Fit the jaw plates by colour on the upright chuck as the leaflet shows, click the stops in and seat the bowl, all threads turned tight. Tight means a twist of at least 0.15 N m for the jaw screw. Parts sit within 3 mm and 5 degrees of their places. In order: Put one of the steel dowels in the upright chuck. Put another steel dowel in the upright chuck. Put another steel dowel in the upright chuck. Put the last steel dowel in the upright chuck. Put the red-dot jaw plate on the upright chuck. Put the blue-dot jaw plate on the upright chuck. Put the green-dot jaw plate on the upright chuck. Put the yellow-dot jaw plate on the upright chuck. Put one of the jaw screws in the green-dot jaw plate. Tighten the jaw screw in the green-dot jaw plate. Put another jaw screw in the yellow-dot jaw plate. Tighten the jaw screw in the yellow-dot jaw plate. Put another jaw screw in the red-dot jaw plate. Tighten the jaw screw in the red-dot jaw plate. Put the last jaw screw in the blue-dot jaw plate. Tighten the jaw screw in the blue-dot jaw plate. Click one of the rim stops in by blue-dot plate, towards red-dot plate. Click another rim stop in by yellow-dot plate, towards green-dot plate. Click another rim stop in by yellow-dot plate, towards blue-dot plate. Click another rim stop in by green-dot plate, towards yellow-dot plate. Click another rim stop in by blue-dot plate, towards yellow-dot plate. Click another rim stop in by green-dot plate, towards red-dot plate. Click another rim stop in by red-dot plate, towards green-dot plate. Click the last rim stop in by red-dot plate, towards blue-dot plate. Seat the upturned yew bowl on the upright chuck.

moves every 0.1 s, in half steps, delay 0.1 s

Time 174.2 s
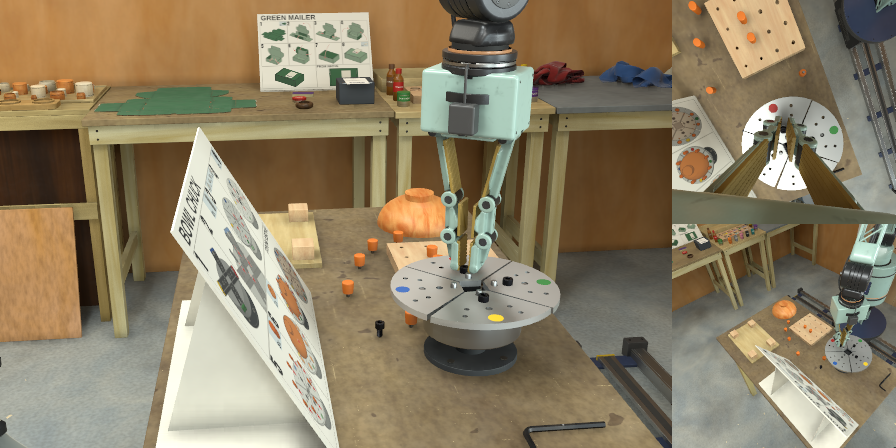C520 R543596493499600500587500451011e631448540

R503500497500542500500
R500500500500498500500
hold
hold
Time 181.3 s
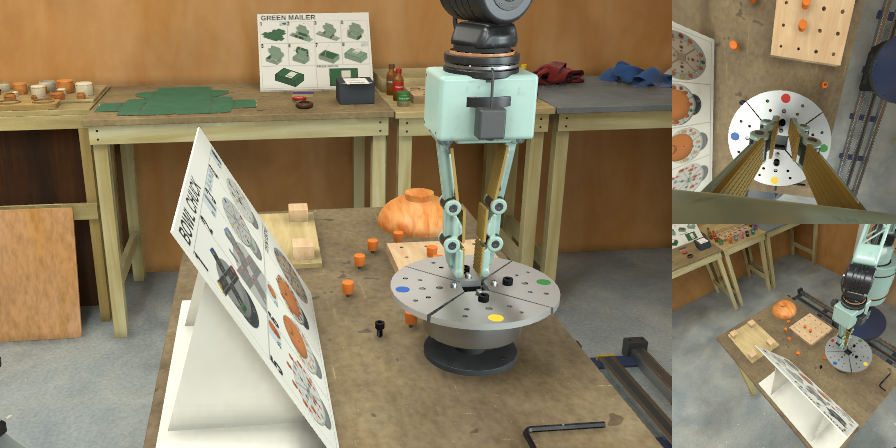C520 R542597491499600499599501511020e631448538

R492498512503496497507
R490498507504468500500
R491500500502438501500
R494502499502434501482
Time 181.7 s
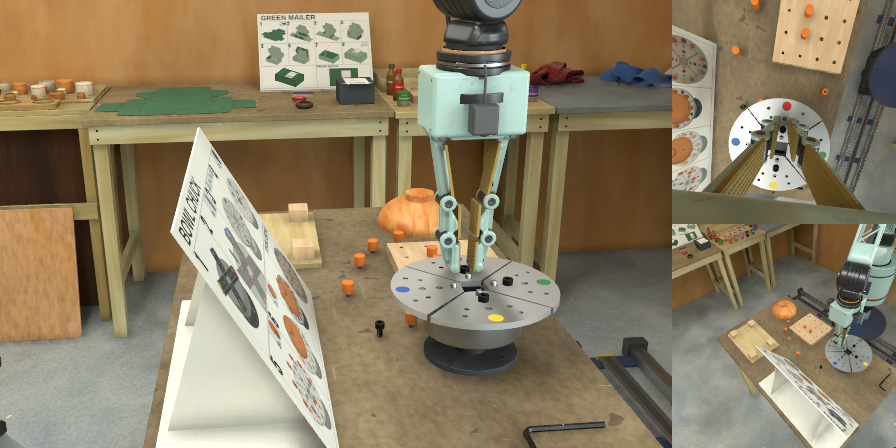C520 R541596493500600499598500519018e630449540

R496502498502462501500
R498500499
hold
hold
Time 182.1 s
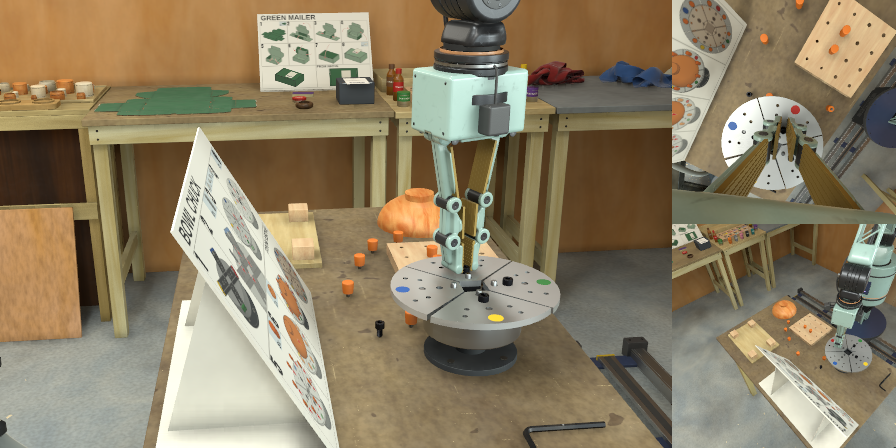C520 R540596493499600500588501548011e630449539

hold
hold
hold
R503500499500528500500
R506500501500556500500
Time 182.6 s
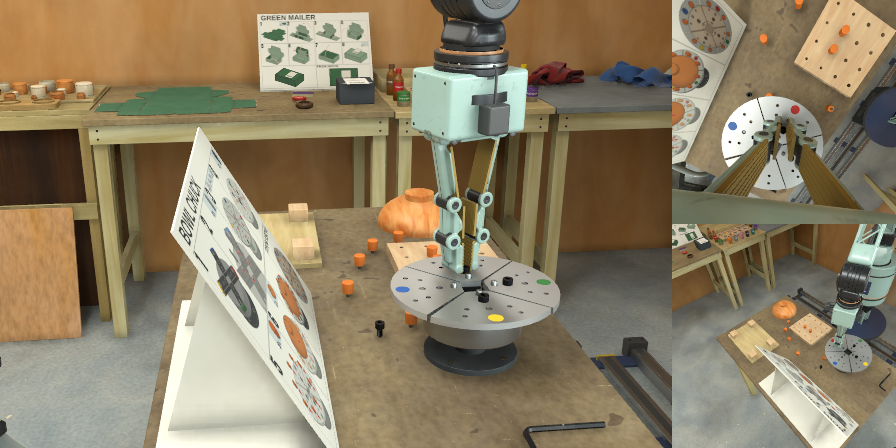C520 R540596493500600500589500546011e629449539

R500500500500500500500
hold
hold
hold
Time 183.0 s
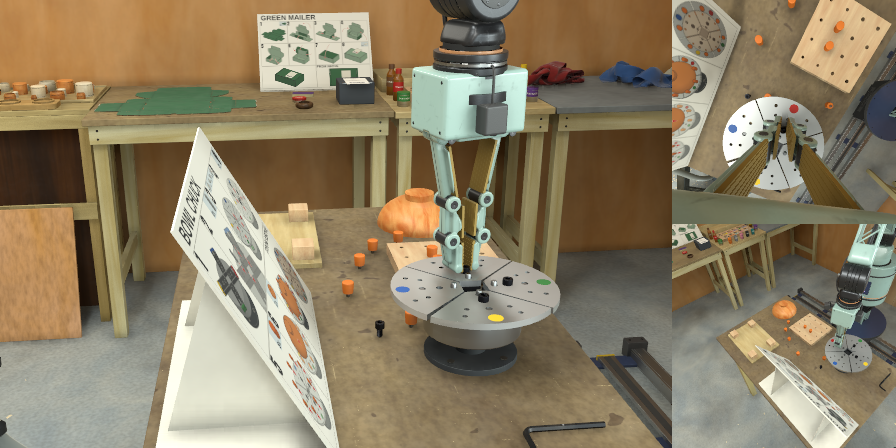C520 R540596493500600500591500542011e629450539

hold
R500500500500506500500
R502502501500528500500
R504502502500552500500
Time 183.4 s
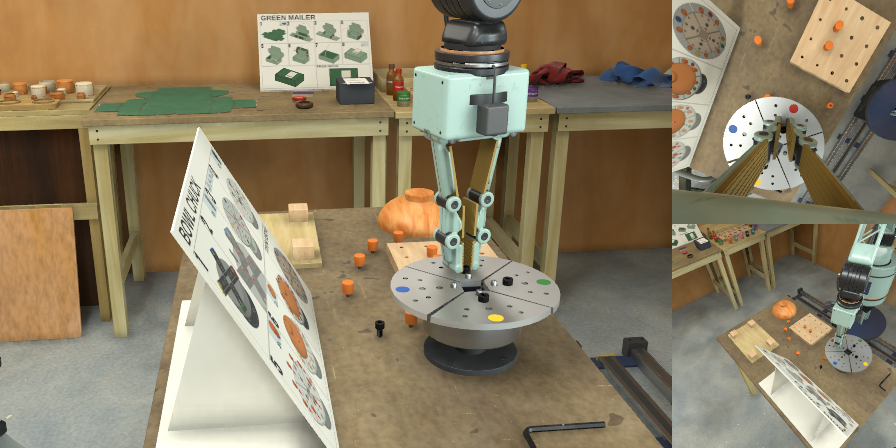C520 R540596493500600500592500540011e630449539

R506502501500566500500
R506502501501568498500
R504502500501568498500
R505502498501568498500
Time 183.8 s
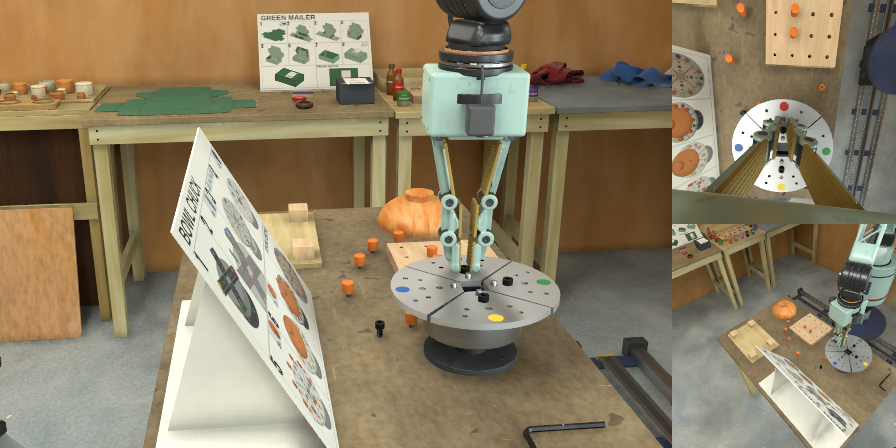C520 R542596494499600500600501495012e630449540

R505502498500566500500
R505502498500566500500
R505502498498566499500
R503502497498562499500
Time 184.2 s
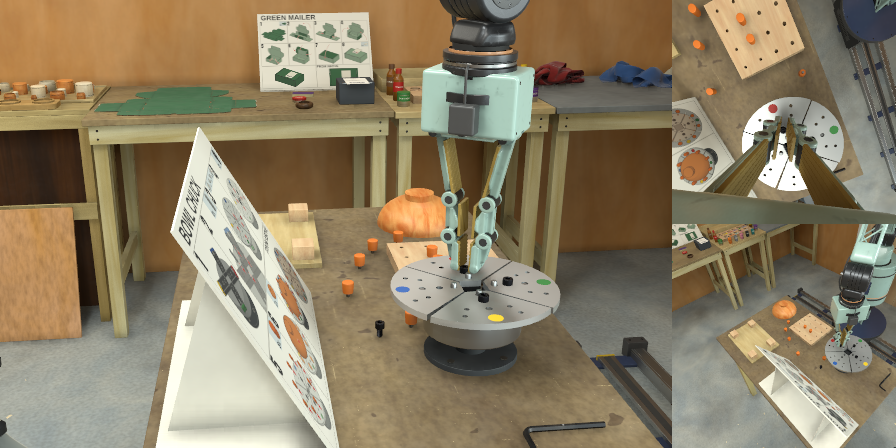C520 R543596493499600500586501449011e631448539

R503502497500540500500
R501502498501516498500
R500502500501504498500
hold
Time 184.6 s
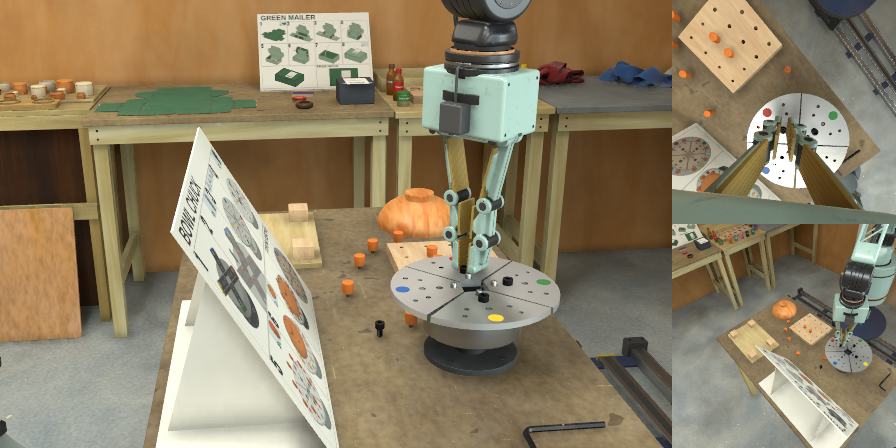C520 R543596493500600500572500431011e631448539

hold
R500502500500500500510
R500502500500500500509
hold
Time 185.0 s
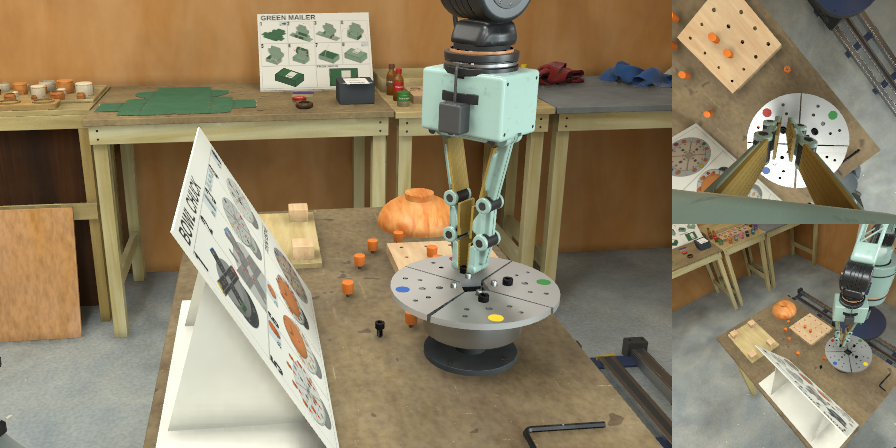C520 R543596493500600500572500430015e631448539

hold
R498496499
R500480500501496498500
R500460500501490498500
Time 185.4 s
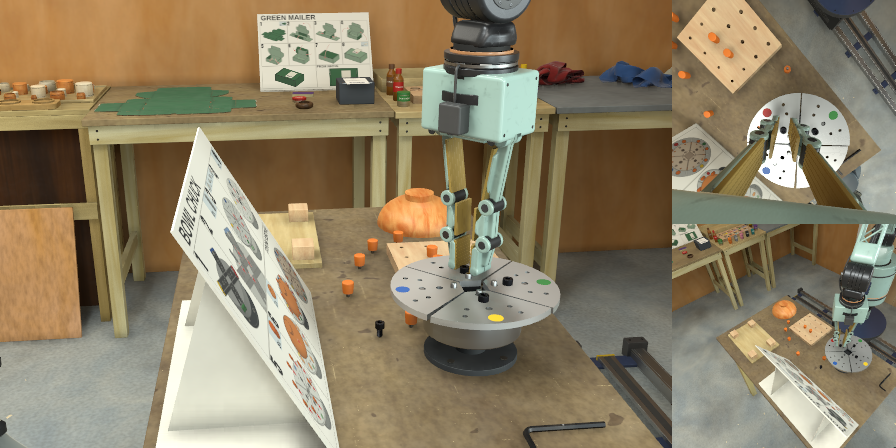C520 R543596493500600500572500431020e631448539

R500444500501476498500
R496438500500460500500
R485442500500448500500
R470450499501444498507
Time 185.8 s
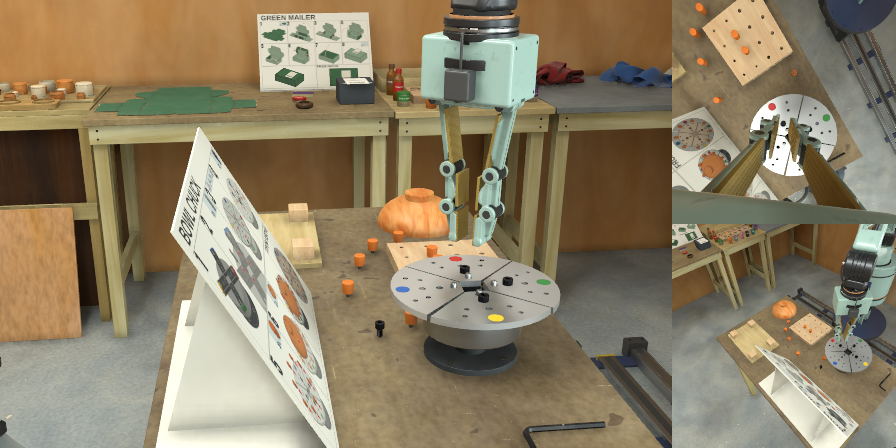C520 R543585493500600500585500447020e634444541

R451468498501442498500
R442488498501440498500
R437500498500438500500
R435504497499438502500
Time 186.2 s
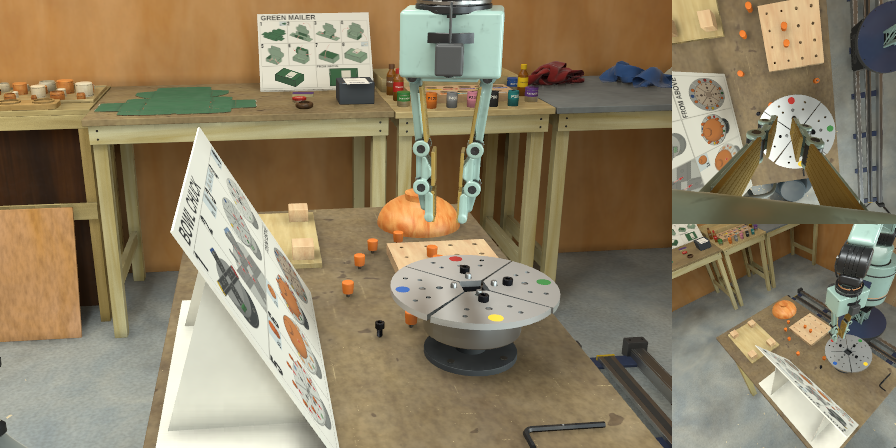C520 R533579492501600501599499487027e631447541

R439506499499438502500
R440512497499438502500
R444522497499438502500
R448530499499438502500
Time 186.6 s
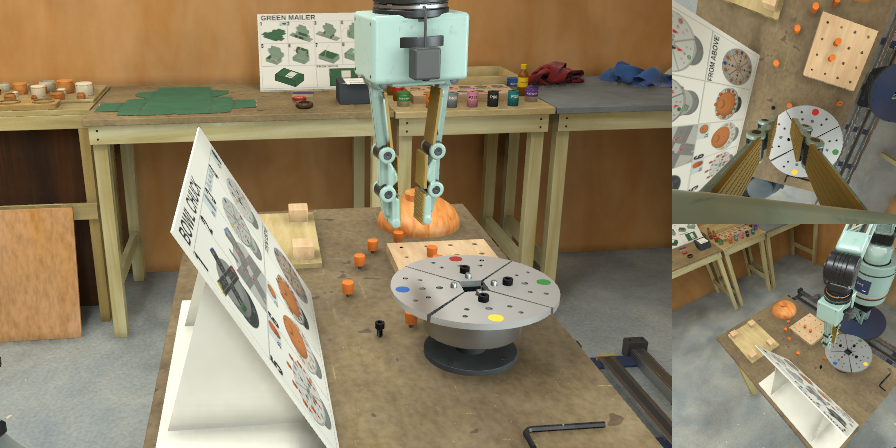C520 R521580492501600500595499531027e622457540

R458542501499440502500
R465552500499438502500
R478560499498438504500
R487562499498438504500
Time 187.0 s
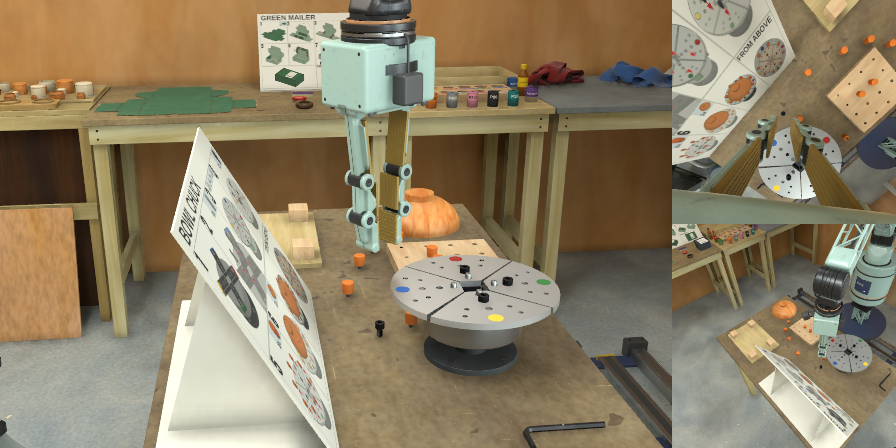C520 R513589492502600500572499569027e614467538

R496566498498438504500
R498570499499440502500
R502566501499446502500
R500558500499454502500
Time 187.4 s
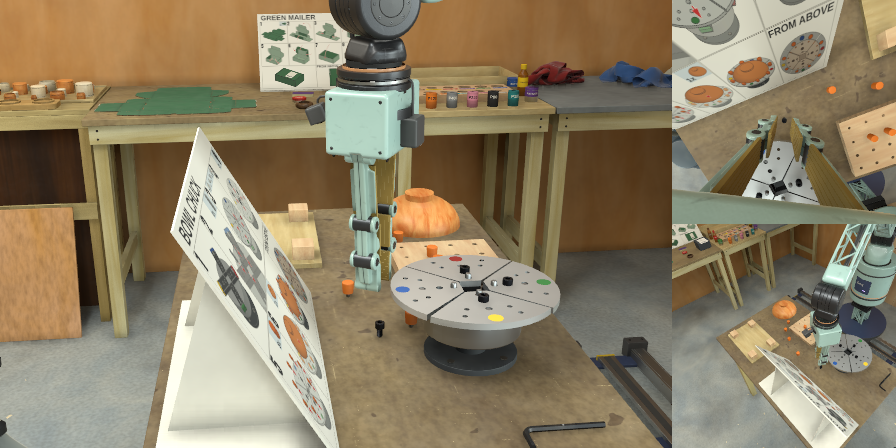C520 R512603491501600500536500593027e610472537

R501548498499468502500
R501538498499482502500
R502522501499492502500
R502508501
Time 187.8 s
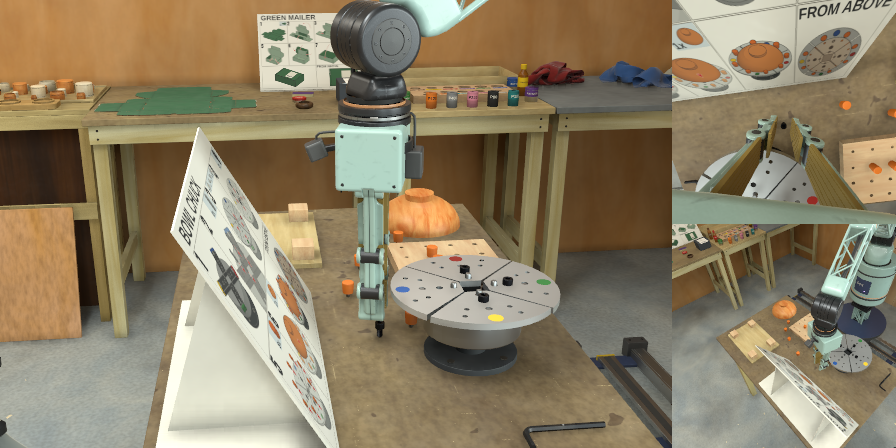C520 R512612491500600500515500599027e608476536

R500504500
hold
hold
R500508500
R500516500
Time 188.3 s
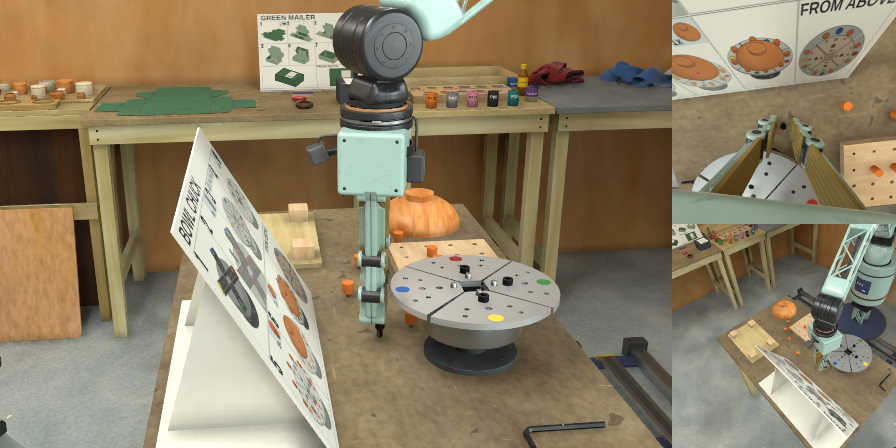C520 R512613491500600500515500599027e608476536

R500520500
R500514500
R502508501
R502506501
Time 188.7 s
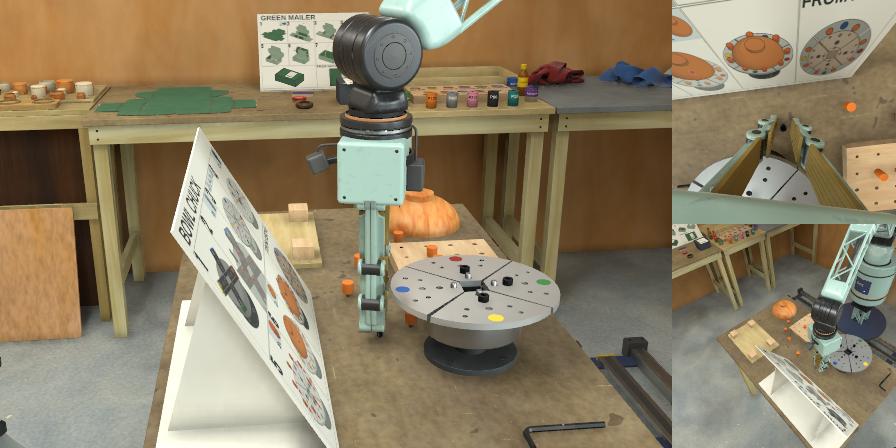C520 R512616491500600500515500599027e607477535

hold
hold
R500500500500500500473
hold
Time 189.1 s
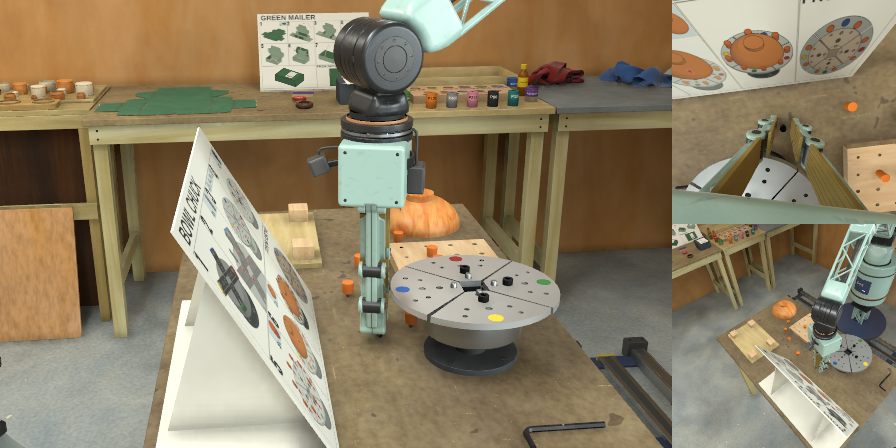C520 R512616492500600500515500599027e607478535

hold
hold
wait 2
R500496500
R500478500500498500500
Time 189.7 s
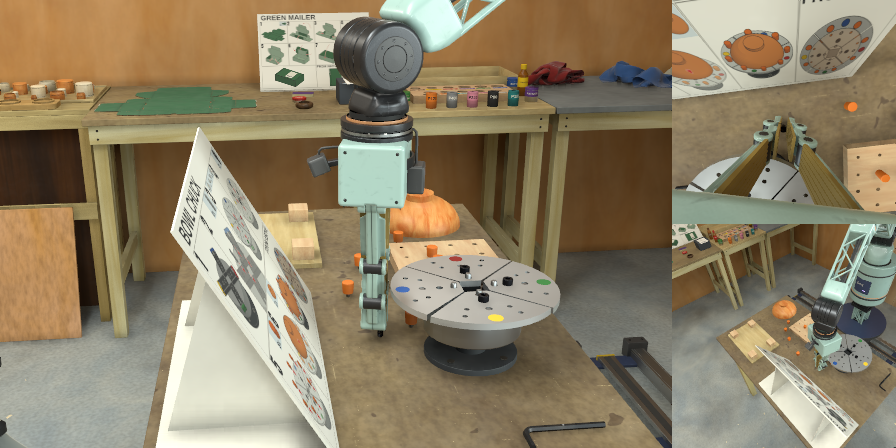C520 R512616492500600500515500599011e607478535

R500454500500496500500
R500426500500492500500
R500410500501488498500
R501396498501484498500
